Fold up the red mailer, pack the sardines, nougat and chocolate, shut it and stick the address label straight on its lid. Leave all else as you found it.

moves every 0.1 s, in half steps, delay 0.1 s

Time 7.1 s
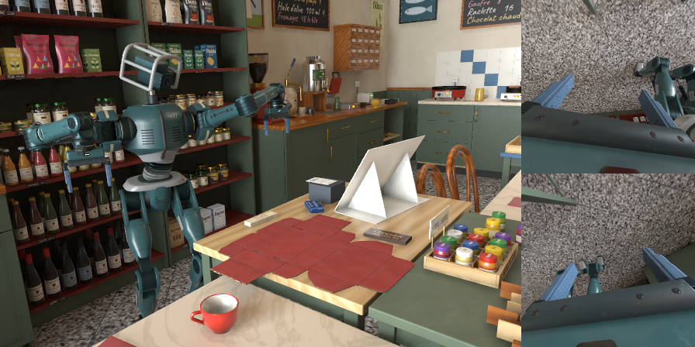C514 R357588573500600500412500452110e298550616 L521577755500600501412501453110e486535689

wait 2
L502496500502500500500
L502492502504500498500
L504488502506500496500
L506482502508500496500e498512494
L508476502510498496500e500518494
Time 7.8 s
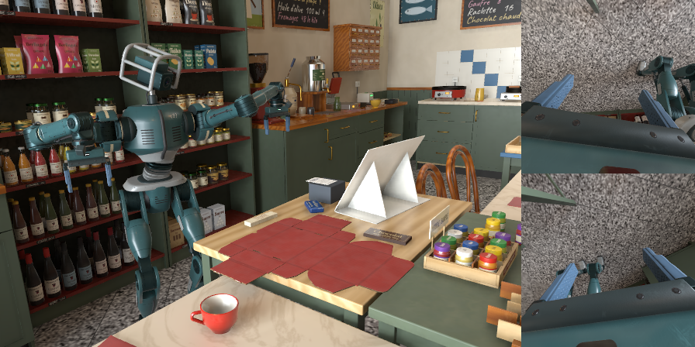C514 R357589573500600500412500452110e298550616 L522574755502600505412505453110e485536688

L508470500512498494500e498518492
L508466498514500492500e494518488
L510460496516500492500e494520488
L510456494518500493500e494524488
L510452490520500491500e492528486
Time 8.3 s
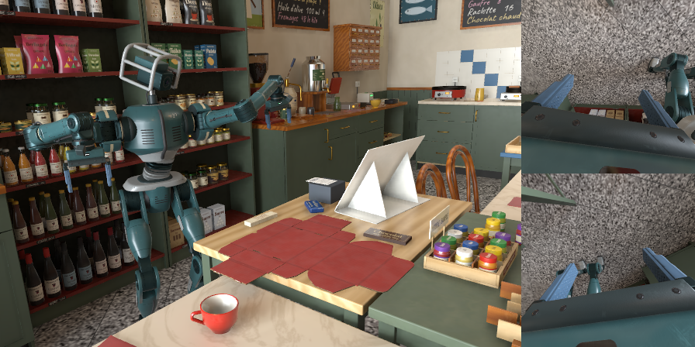C514 R357589573500600500412500452110e298550616 L524564754509598520413517454110e484542685

L508448484522500489500e490534484
L509444476524502487500e488534484
L509442466526502487500e486534484
L505440458528502487500e484536484
L504440450528504485500e486544486
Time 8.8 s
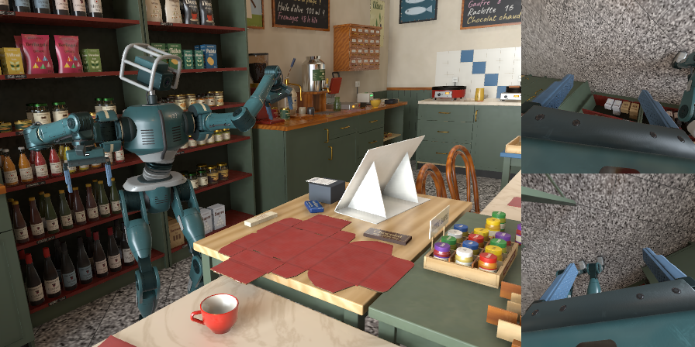C514 R357589573500600500412500452110e298550616 L527548746521588543416538462110e480551680

L500444440530506485500e486548488
L496448428532508485500e477548483
L491452416533510483500e478550487
L487458408533510483500e476554489
L481468397533512483500e474558491
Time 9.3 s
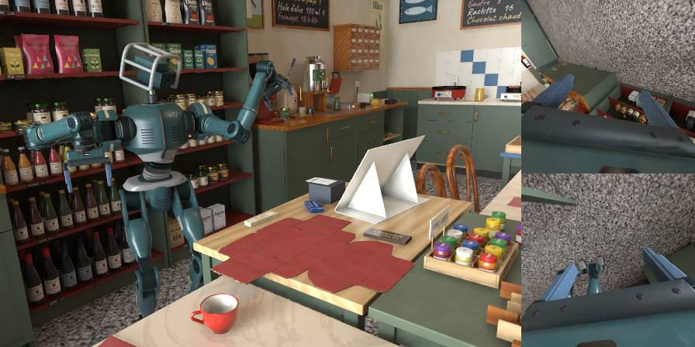C514 R357589573500600501412500452110e298550616 L525534725537567565421560483110e475565677

L471476391533514483500e472556493
L463486389535514483500e472560497
L461494399539510481500e480564507
L462494427547500481500e501564524
L467488467557486482500e537560549
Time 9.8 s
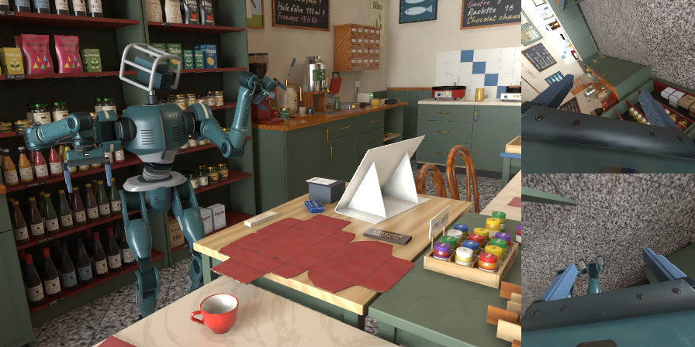C514 R357588573500600500412500452110e298550616 L515530697552531579433572516110e470582678

L472478501563472482500e564550570
L466472513567460478500e571544584
L440468504567448470500e571528588
L410470483565436460500e567512586
L393480467561426456500e565494584
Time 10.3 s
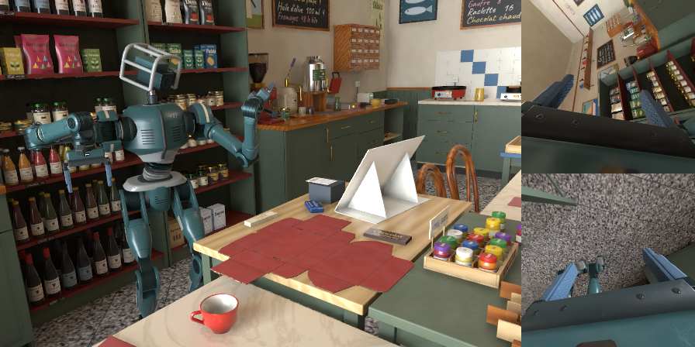C514 R357589573500600500412500452110e298550616 L500523695514466593440572535110e487592700

L391494455555420462500e563482586
L399508451547412469500e561470590
L408520445535406469500e555462592
L408538435525402463500e549454592
L412566427507404458500e538454581
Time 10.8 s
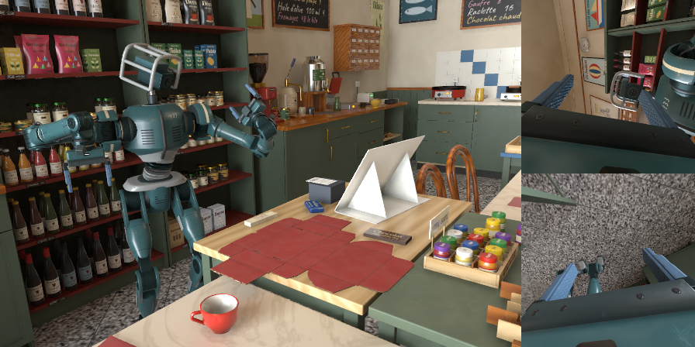C514 R357589573500600500412500452110e298550616 L473528680435442549442579517110e502584724

L422586428483416457500e524460553
L434588436459436459500e514468516
L442582446443458458500e506474490
L447576450435474460500e501478470
L451572454429486462500e497480460
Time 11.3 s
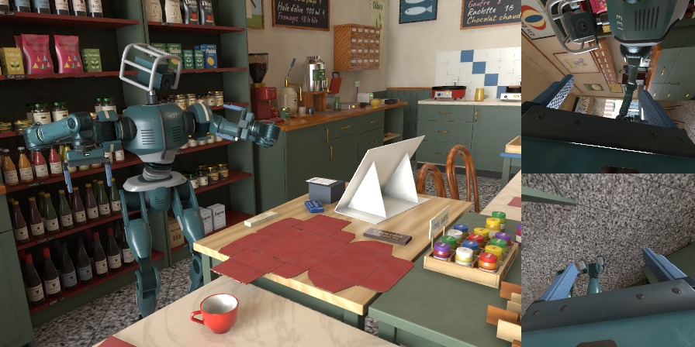C514 R357588573500600500412500452110e298550616 L455551663403484518478589459110e505576726

L457570457429496464500e495478458
L463568457431502464500e493478456
L471566459431508464500e493476460
L481562461433514464500e493474462
L489558460435520464500e491472462
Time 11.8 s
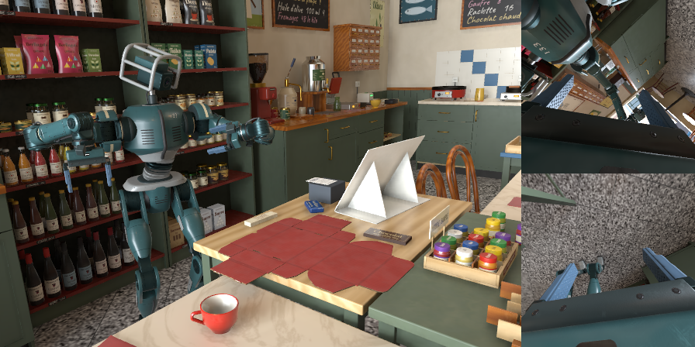C514 R357589573500600500412500452110e298550616 L446570652406531518499547412110e504570715

L495554460437524464500e489474462
L501550462441528464500e489472466
L507546462445530464500e491468472
L513540462451532464500e489472472
L517534465455534465500e489470474
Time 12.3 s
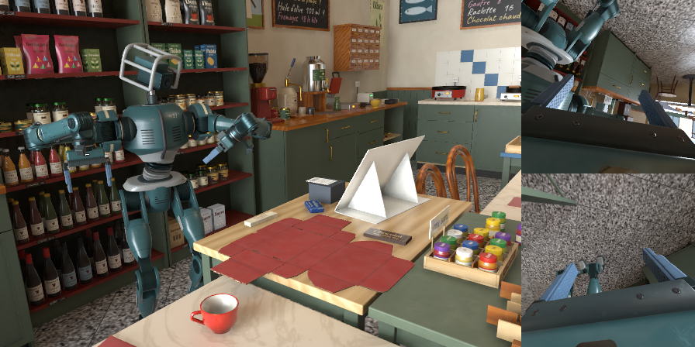C514 R357589573500600500412500452110e298550616 L448584641429569514480498402110e500563705

L521528465459536467500e489474478
L523522467463534467500e489476478
L523516469467534469500e489472478
L525512469471534469500e489476480
L527508471475532471500e489476482
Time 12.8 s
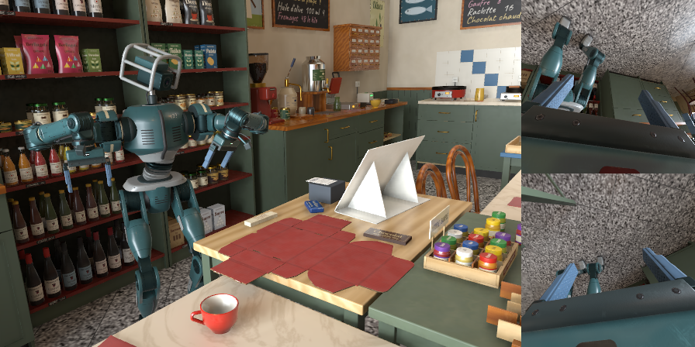C514 R357588573500600500412500452110e298550616 L454590632457590506444479419110e497556699

L525506473479530473500e490476488
L525502475483528473500
L523498477485526476500
L521496481487524480500
L518498485491520482500
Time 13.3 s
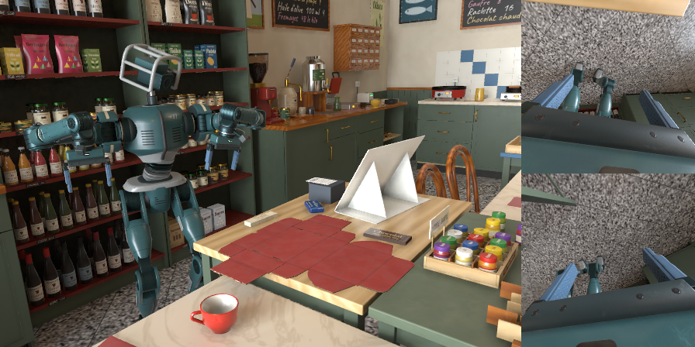C514 R357588573500600500412500452110e298550616 L461590625480598500421484441110e495550696

L516496484492516484500
L512494486492514486500
L508496490494512490500
L506498494496508494500
L504500496498504496500
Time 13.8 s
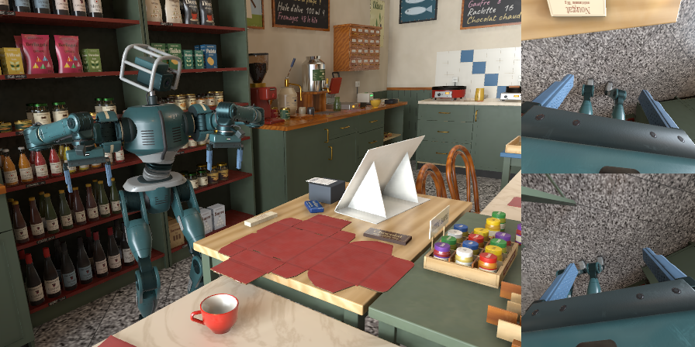C514 R357588573500600500412500452110e298551616 L464589622491600496413490452110e493548694

L502500500
hold
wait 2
B502500501
B508500504
B518500510
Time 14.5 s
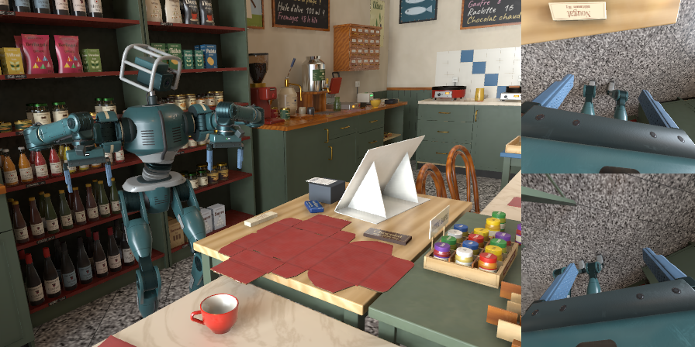C514 R357588573500600500412500452110e299551615 L465589622492600496412491453110e494548694

B529501515
B539502520
B547502524
B554502528
B559502531
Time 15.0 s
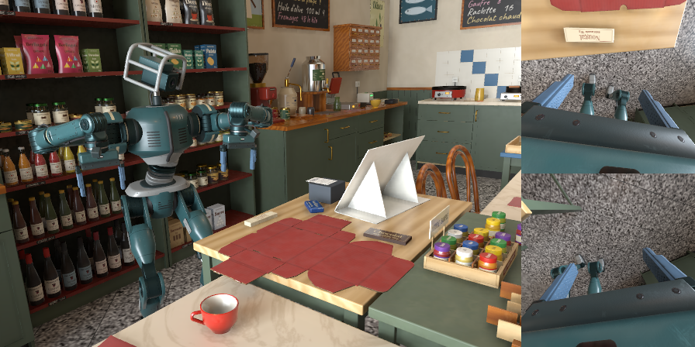C514 R379588555500600500416500446110e320551590 L482589612493600495416491446110e508548684

B563503534
B566503535
B567503535
B565503534
B563503533
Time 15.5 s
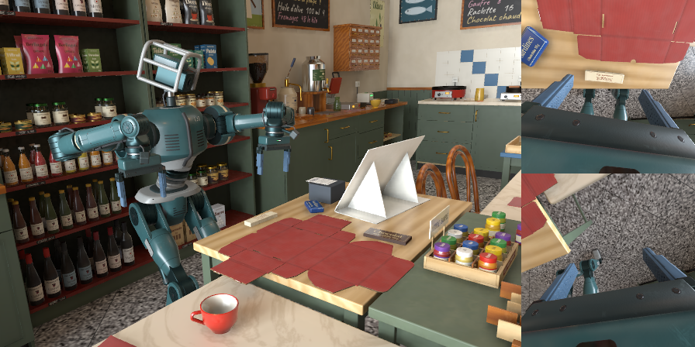C514 R421589526500600501424500435110e358551553 L516589596493600494424491436110e532548672

B559503531
B553502528
B546502525
B539501521
B530501516
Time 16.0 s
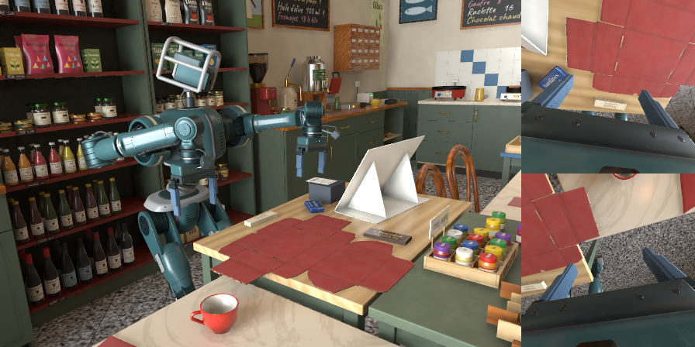C514 R458589507500600501431500427110e391550528 L545589588494600494431491428110e552548665

B520500510
B510500505
hold
hold
hold
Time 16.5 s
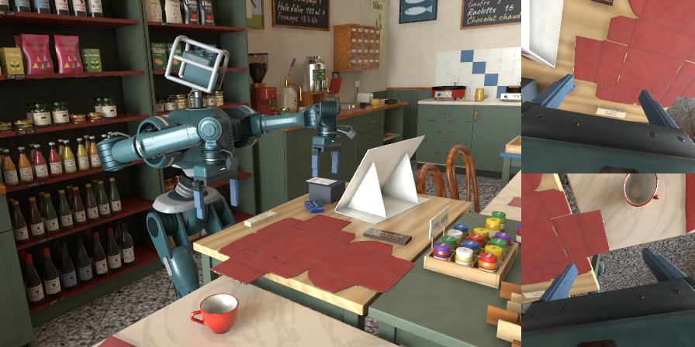C514 R468589503500600500433500425110e398550524 L552589586494600493433491426110e555548663

hold
R508502500500500500487 L502502496500500500487
R540510503502500498500 L513510482
R576522504504500496478 L523522465500500500479
R592528505504502496500 L527528457
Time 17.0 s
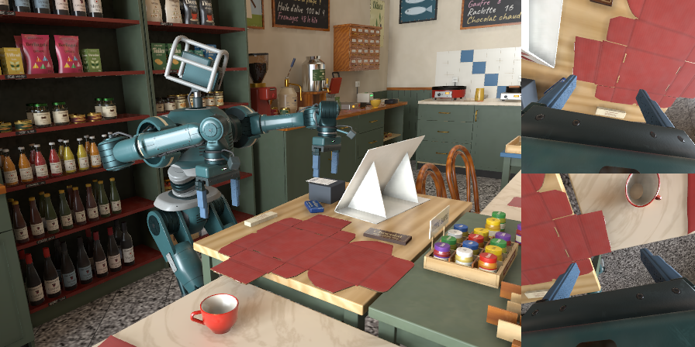C514 R474590504501600502433502425094e405551524 L554590583494600493433491426093e554549659

R594526507502502496483 L527526457500502500484
R592524507502502496500 L525524459
R594526507502500496483 L527524457500500498484
R594528507504500496500 L529526455
R588524507504502494500 L525524461500500500500
